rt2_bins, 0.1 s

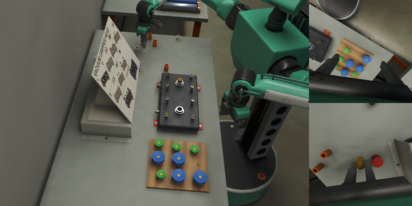R 530 -403 90, 0 -1 -100, 59 81 -1, 21. L 424 380 264, 0 0 -100, 0 100 0, 110. Base. Camera 945 1016 1151, -23 -65 -72, -96 28 5

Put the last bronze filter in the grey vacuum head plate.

0 127 147 132 128 128 128 228 128 128 128 128 128 128 0 128 128 128
